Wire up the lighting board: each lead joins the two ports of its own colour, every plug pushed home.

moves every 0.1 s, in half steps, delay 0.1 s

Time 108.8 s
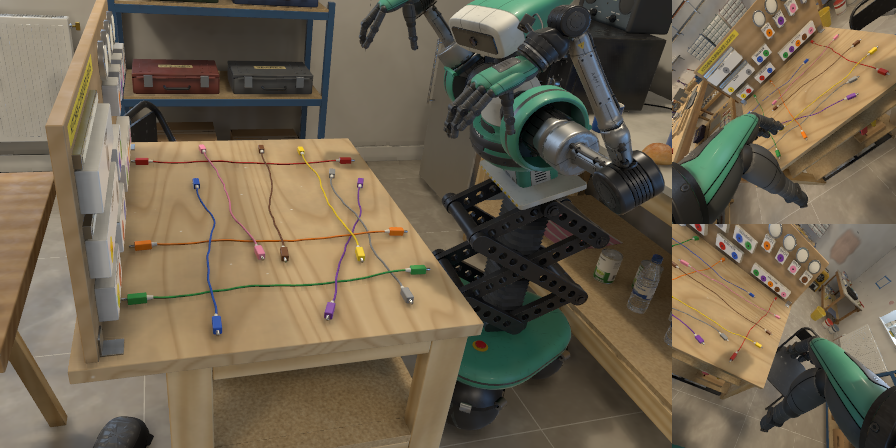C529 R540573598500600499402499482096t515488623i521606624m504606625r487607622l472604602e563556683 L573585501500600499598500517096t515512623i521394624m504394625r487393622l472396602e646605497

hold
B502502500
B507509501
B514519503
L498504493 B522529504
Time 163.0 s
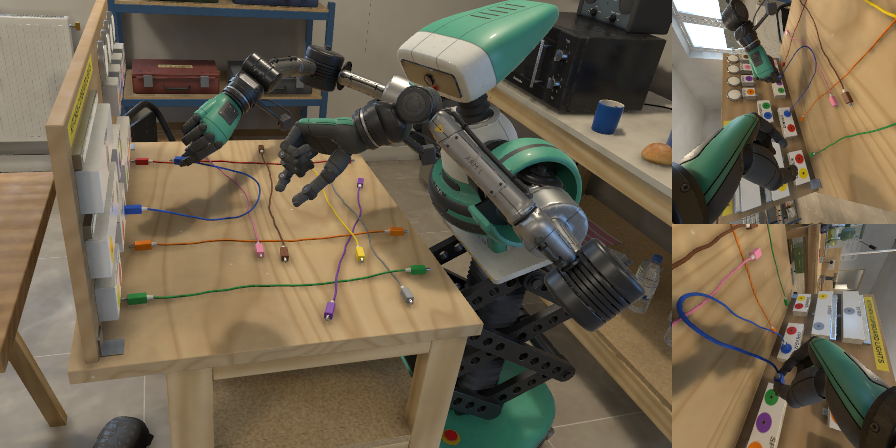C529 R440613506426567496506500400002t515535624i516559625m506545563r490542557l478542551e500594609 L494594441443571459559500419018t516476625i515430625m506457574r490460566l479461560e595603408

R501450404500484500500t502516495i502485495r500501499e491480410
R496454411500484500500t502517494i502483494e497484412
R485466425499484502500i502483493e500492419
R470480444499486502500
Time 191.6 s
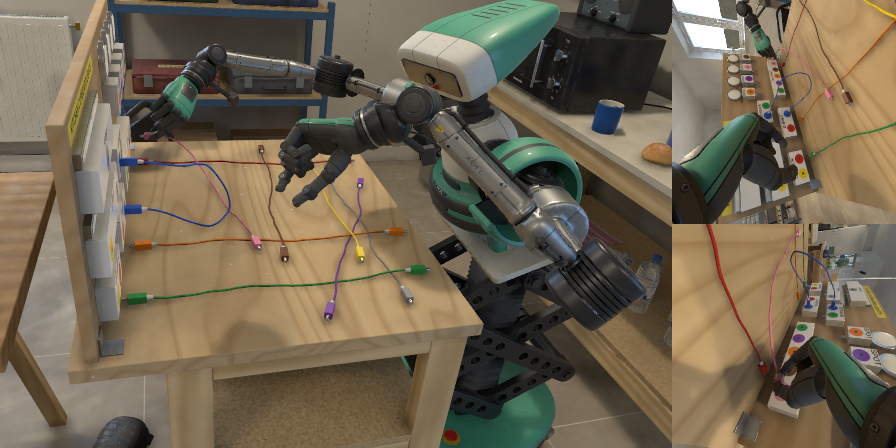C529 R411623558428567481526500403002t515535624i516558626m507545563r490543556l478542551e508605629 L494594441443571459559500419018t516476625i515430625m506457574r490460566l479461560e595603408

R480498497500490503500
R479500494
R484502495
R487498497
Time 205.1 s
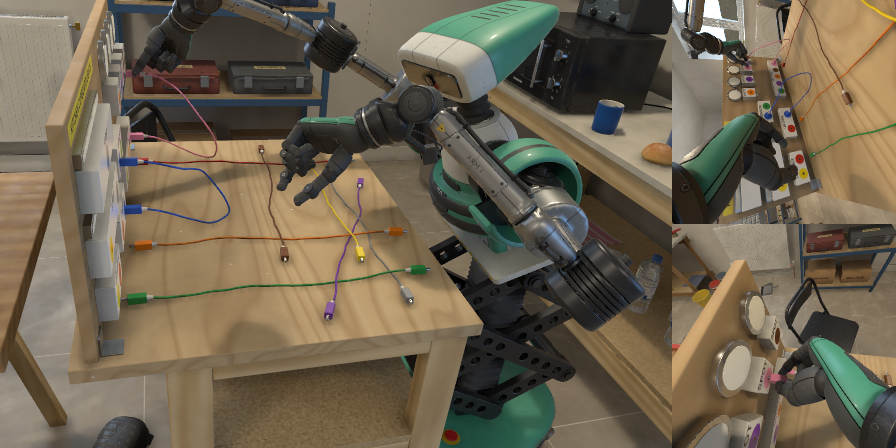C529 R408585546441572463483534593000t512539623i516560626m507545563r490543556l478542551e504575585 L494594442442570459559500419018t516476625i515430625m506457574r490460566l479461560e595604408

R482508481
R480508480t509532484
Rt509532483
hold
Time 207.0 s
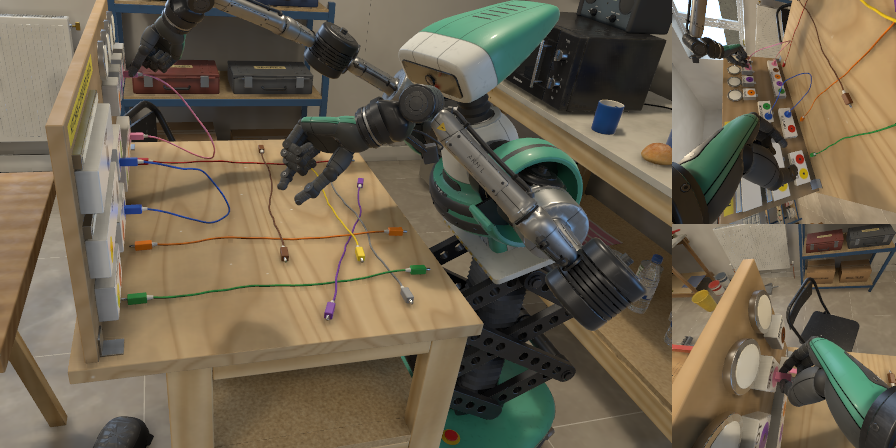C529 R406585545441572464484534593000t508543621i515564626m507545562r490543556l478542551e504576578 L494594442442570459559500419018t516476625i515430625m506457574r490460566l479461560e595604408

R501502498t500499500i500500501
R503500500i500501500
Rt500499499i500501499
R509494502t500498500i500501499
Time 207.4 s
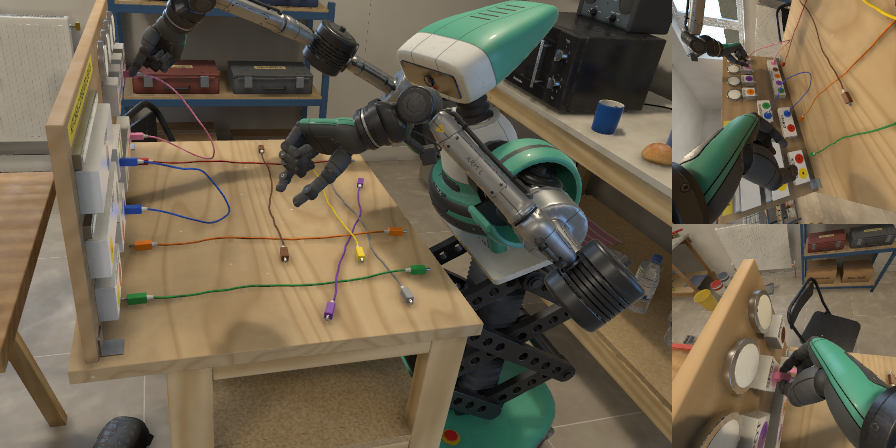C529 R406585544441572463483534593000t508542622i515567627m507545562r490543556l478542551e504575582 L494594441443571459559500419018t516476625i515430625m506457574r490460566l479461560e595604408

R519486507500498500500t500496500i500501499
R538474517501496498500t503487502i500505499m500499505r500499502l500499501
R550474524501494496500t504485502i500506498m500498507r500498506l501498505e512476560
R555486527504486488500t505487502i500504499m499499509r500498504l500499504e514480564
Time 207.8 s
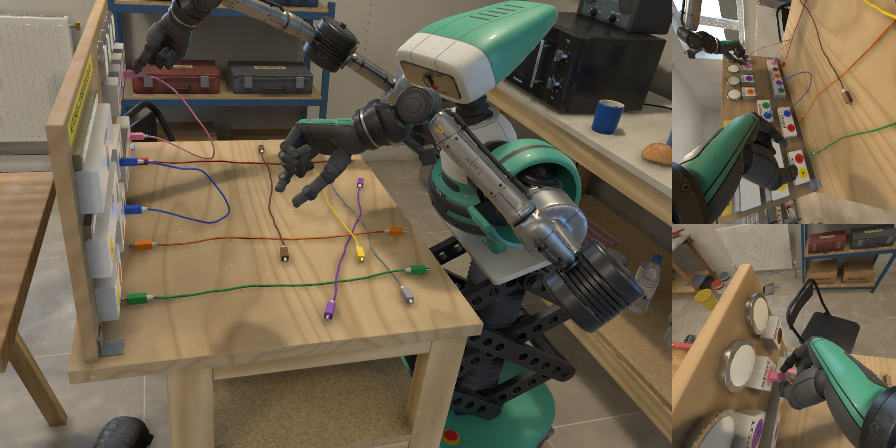C529 R409583546442572462482534592004t508537622i515569626m507545563r490543556l478542551e505574587 L494594441443571459559500419018t516476625i515430625m506457574r490460566l479461560e595604408

R550506526510474480500t504493501i500499500m499500506r500499507l500499503e510492559
R545528527515464471500t503497501m499501505r500499505l501498503e505504549
R540542526517460468500m500500502r500499505l501498503
R539548525520456467500m500500502r500500502
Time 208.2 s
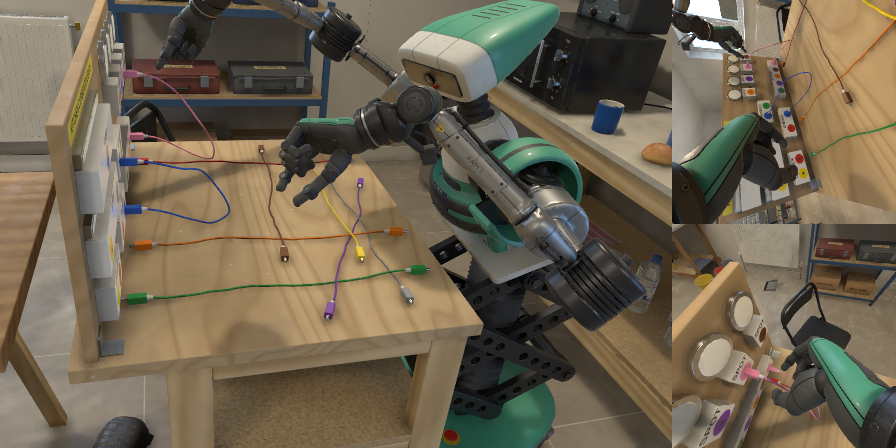C529 R422585552460582459469530590018t514524624i515571626m506543573r490541564l479539556e507572602 L494594441443571459559500419018t516476625i515430625m506457574r490460566l479461560e595603408

R539546525522456469500r500500501
R542546525523456470500l500501501
R542546525526456472500
R541548522528456474500
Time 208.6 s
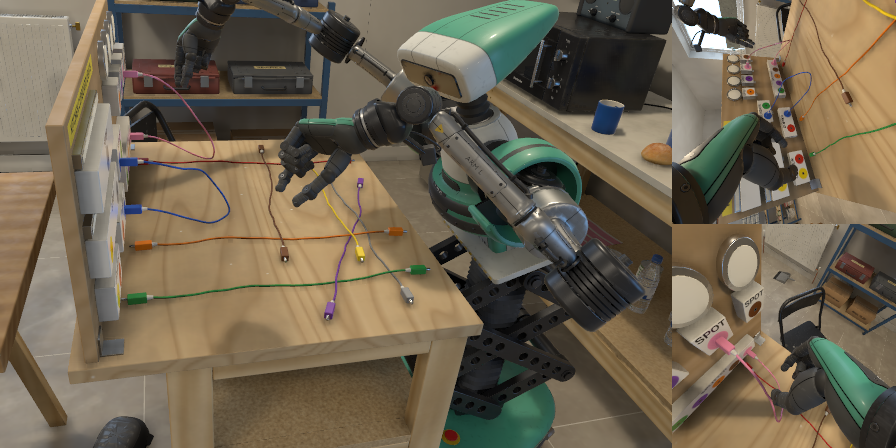C529 R429593557487592463451526583018t515524624i515571626m506543574r490540566l479538558e507575606 L494594441443571459559500419018t516476625i515430625m506457574r490460566l479461560e595603408

R541548522530456475500l500500501
R543548520531456476500l500500501e505504519
R543548520533456480500
R544548519533456483500
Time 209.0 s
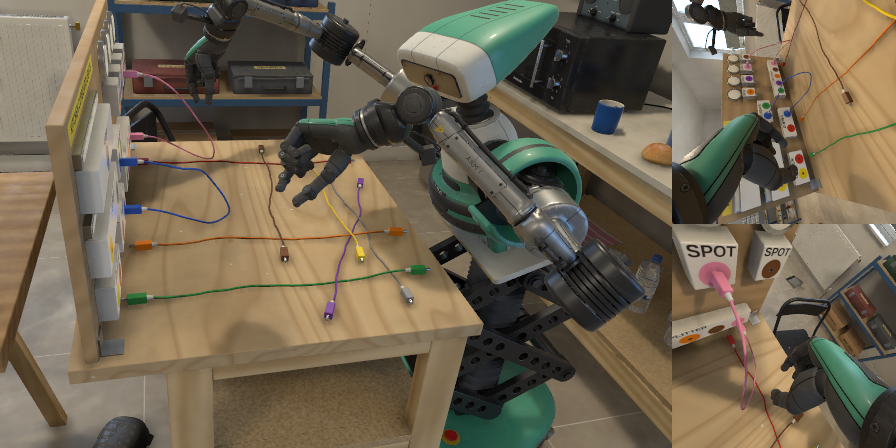C529 R440605562514598486429520567018t515524624i515571626m506543574r490540566l479539559e508577612 L494594441443571459559500419018t516476625i515430625m506457574r490460566l479461560e595603408

R547548518534454486500
R547550518535456487500
R548550520537456491500
R548550520538456494500
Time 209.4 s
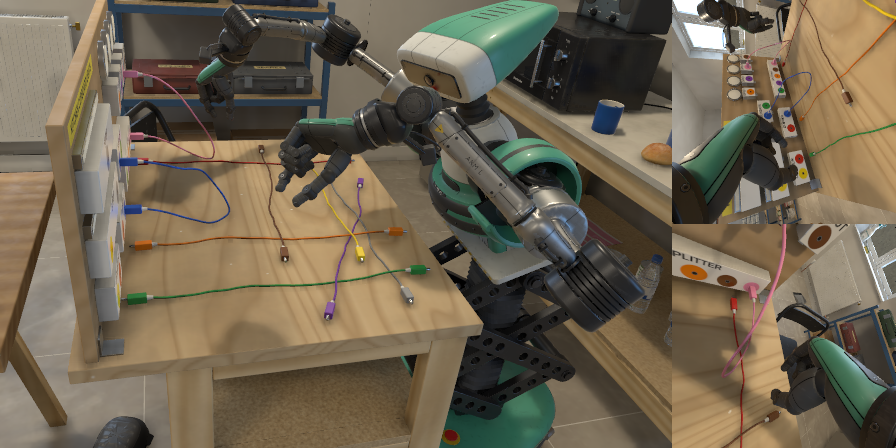C529 R448613567523597512414514549018t515524624i515571626m506543574r490540566l479539559e508579616 L494594441443571459559500419018t516476625i515430625m506457574r490460566l479461560e595603408

R549550518538456494500e512504527
R549550518538456497500e513502525
R551550519536456500500e515504529
R551550519536456503500
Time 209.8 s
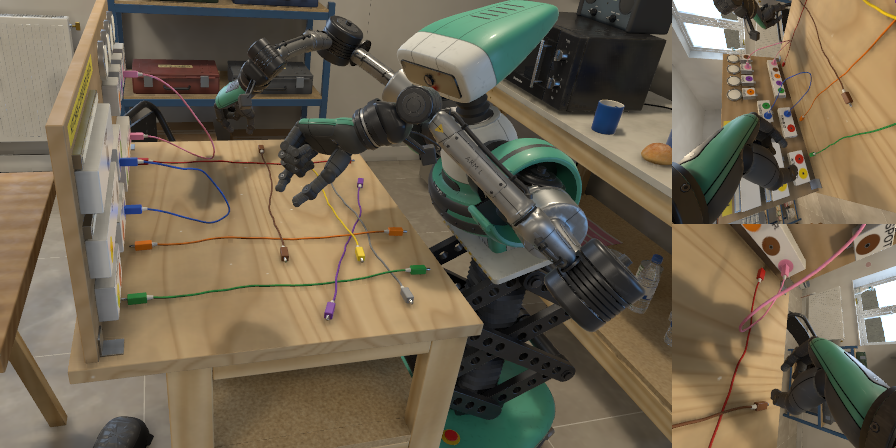C529 R458623572517588544403507523018t515524624i515571626m506543574r490540566l479539559e511580622 L494594441443571459559500419018t516476625i515430625m506457574r490460566l479461560e595603408

R548542520535458504500
R541526516534460506500
R531504512529466505500
R519488505522476504500
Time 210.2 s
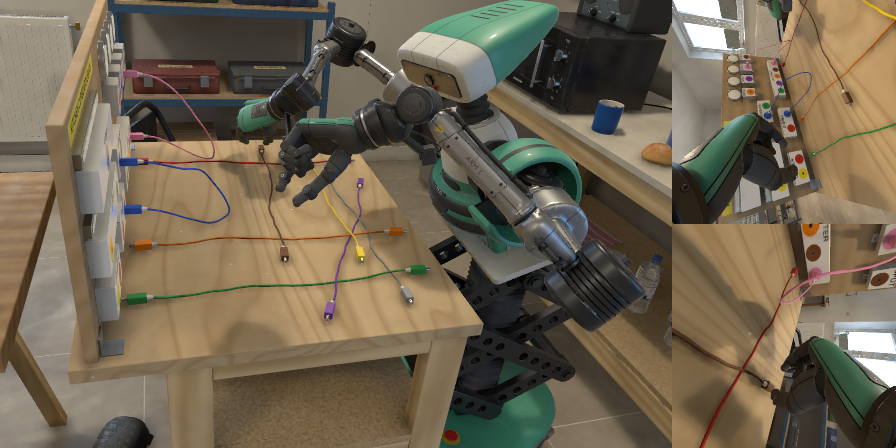C529 R466631576498575566400501495018t515524624i515571626m506543574r490540566l479539559e513582627 L494594441443571459559500419018t516476625i515430625m506457574r490460566l479461560e595603408

R509482502512484504500
R503486500
hold
hold
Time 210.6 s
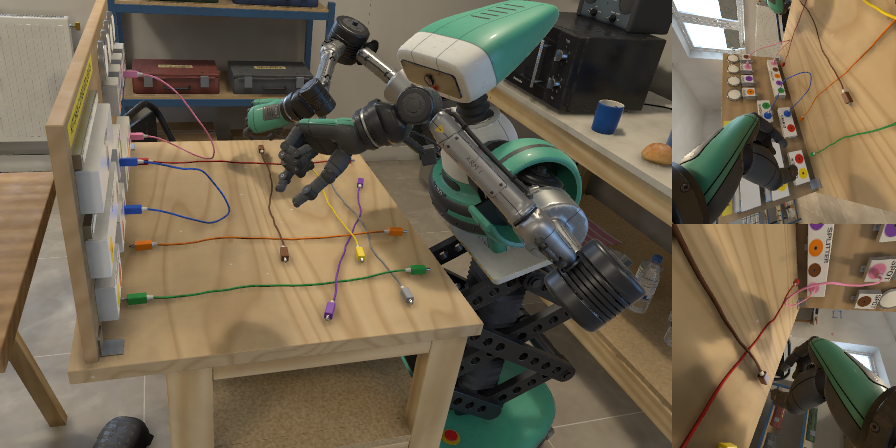C529 R468628577486567573402500482018t515524624i515571626m506543574r490540566l479539559e515581629 L494594441443571459559500419018t516476625i515430625m506457574r490460566l479461560e595603408

hold
hold
R502520501503500500500t500505500i500494500
R500540503503498500500
R500542503i500494500e494508498
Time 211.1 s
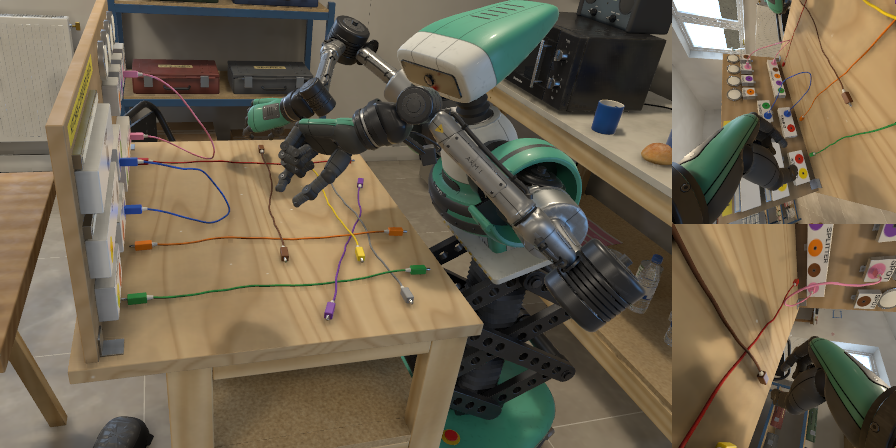C529 R468630577487567573402500482015t515526624i515568626m506543574r490540566l479539559e514582629 L494594441443571459559500419018t516476625i515430625m506457574r490460566l479461560e595603408

R499528502t500504500i500494500
R501512498t500504500i500494500
R503506500i501494500
Rt500504500i501493500
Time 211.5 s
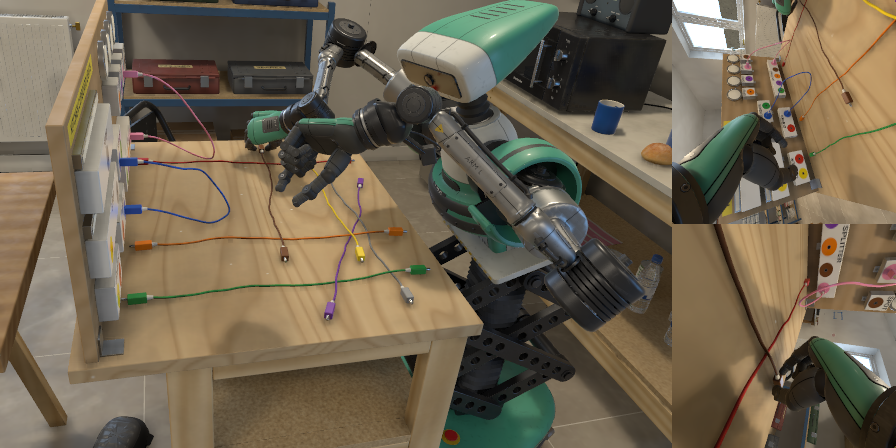C529 R468636578486566573402500481007t515531624i515562626m506543574r490540566l479539559e513583628 L494594441443571459559500419018t516476625i515430625m506457574r490460566l479461560e595603408

Rt500504500i501494500
Rt500504500
Rt501506498i501492497
Rt501511496i502487495m500500497r500500497l501500497
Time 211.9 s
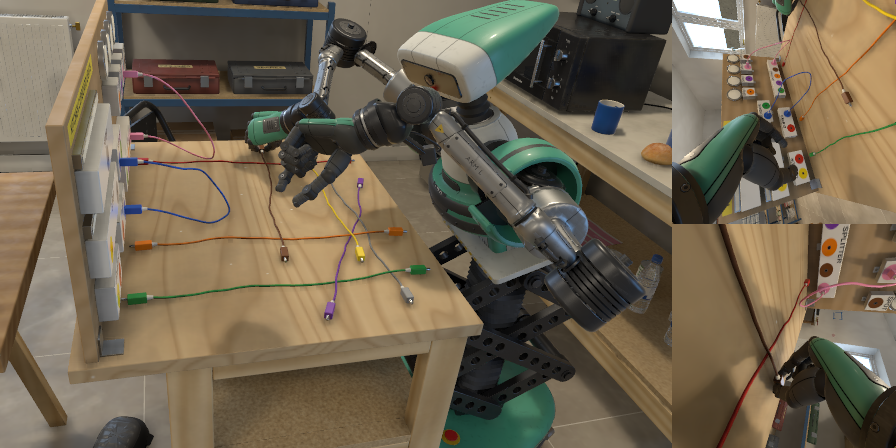C529 R468636577486566573402500481003t515533625i516558627m506543574r490540566l479539559e513583628 L494594441443571459559500419018t516476625i515430625m506457574r490460566l479461560e595603408

Rt501508497i502491496
Rm500500497
Rm500500497r500500497l501500497
R500500500t501508498i501491497m500500497
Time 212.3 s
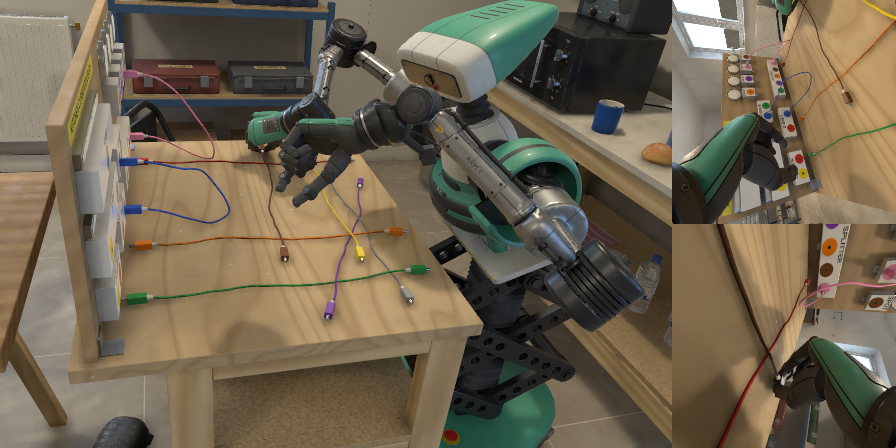C529 R468636578486566573402500481002t515533624i516557625m506543571r490540563l479539557e513583628 L494594441443571459559500419018t516476625i515430625m506457574r490460566l479461560e595603408

R500494500500498500500t501507498i501492497m500500497r500500497
R500482500500494500500m500500497r500500497l500500498
R508464496500484497500m500500497
R519448489501474496500t501508498i501492498m500500497r499501497l500501498
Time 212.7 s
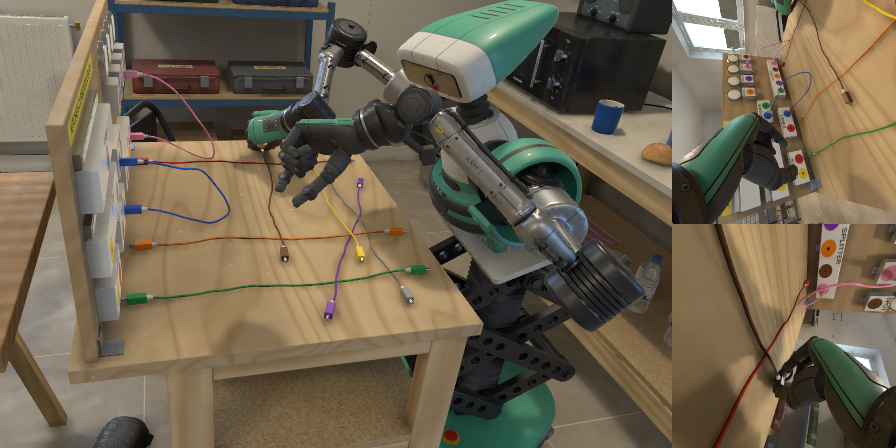C529 R468634578484566573402500479002t515533624i516557625m506544567r491540560l479539554e515582630 L493594441443571459559500419018t516476625i515430625m506457574r490460566l479461560e595603408

R533442477502464494500m500500497
R548448464502454494500
R540460452503446492500m500501498r500501499l500501499
R512472446505444491500t501510497i502490496
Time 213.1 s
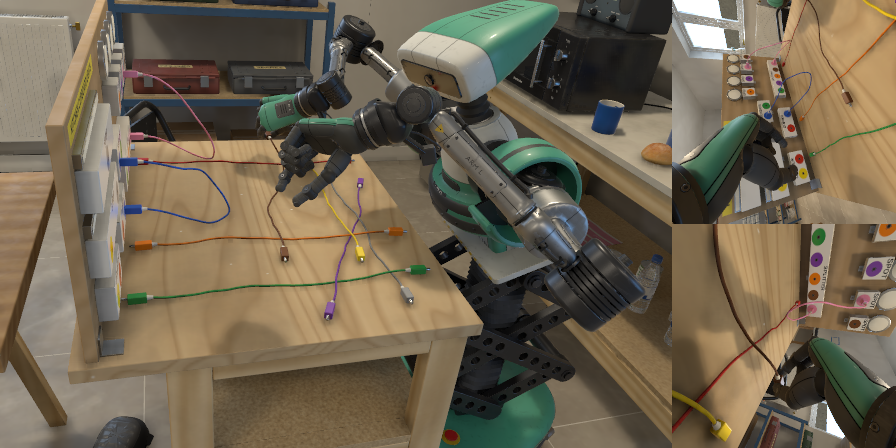C529 R475623572467566567412505453002t515533624i516557626m506544564r490541558l479540552e520581636 L494594441443571459559500419018t516476625i515430625m506457574r490460566l479461560e595603408

R472484445505444491500t501512497i502489496r500501499
R437494451505444491500t501513496i502487495r500501499l500501499
R415500460505442494500t502515495i502486495
R404500467506442495500t502517494i503484493r500501499
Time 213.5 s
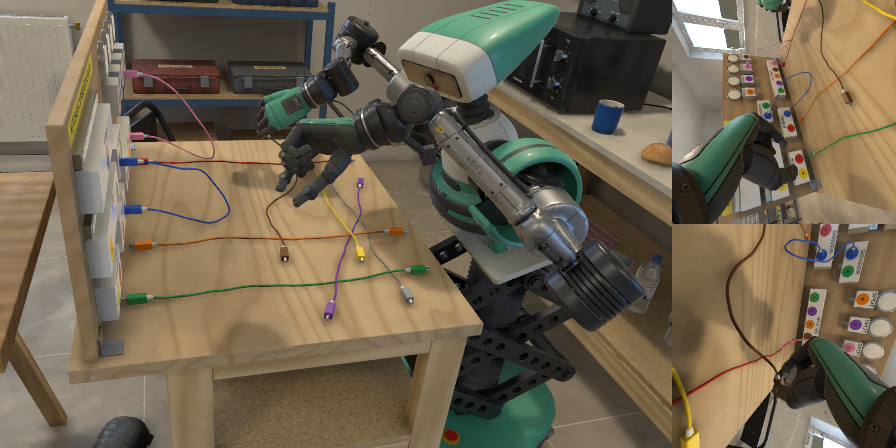C529 R470620562450566556433511427002t515533624i516556625m506545563r490542557l479541551e521583637 L494594441443571459559500419018t516476625i515430625m506457574r490460566l479461560e595603408

R401502471508442496500i503483493
R400504473507442498500
R398506474507440498500
R396506478507442498500
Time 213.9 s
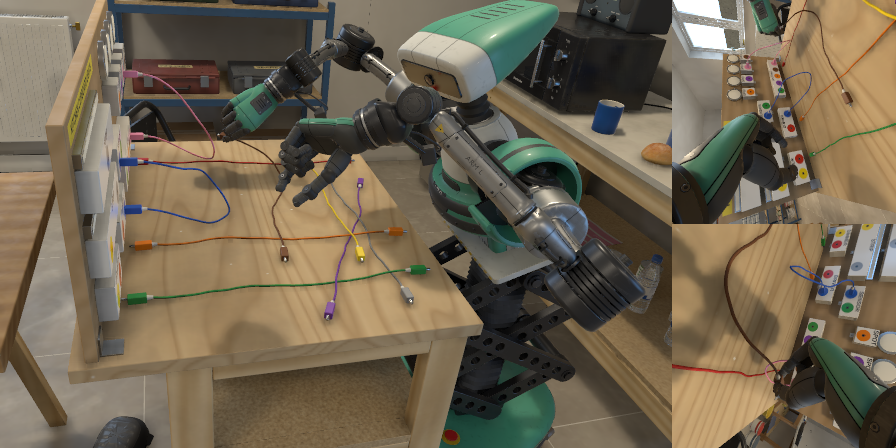C529 R448621554432566533472519406002t515534624i516556625m506545563r490542556l478542551e518588637 L494594441443571459559500419018t516476625i515430625m506457574r490460566l479461560e595603408

R396504478507444501500e469508468
R398506479507446501500e462510458
R405508479506452502500e461510452
R415514482504462501500
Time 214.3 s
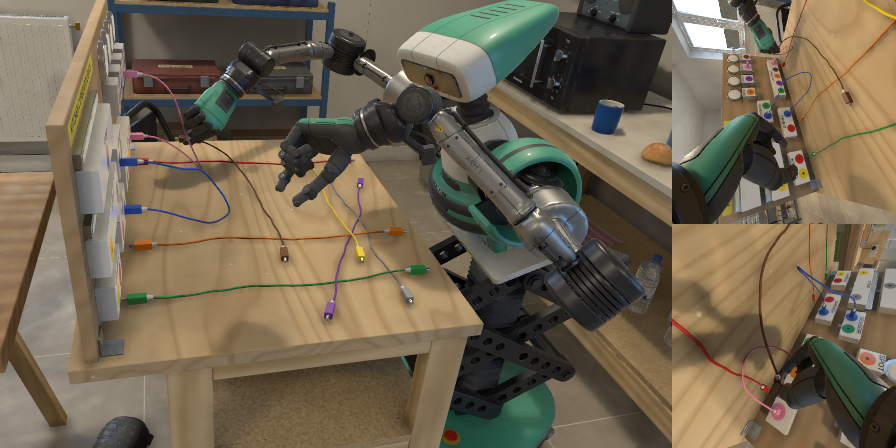C529 R430621549425565512505524403002t515534624i516556625m506545563r490542556l478542551e513589632 L494594441443571459559500419018t516476625i515430625m506457574r490460566l479461560e595603408

R433510486503474502500
R455510490502484501500
R476504494t502514495i503484494
R491502498t501509498i502490497m500500499r499501500
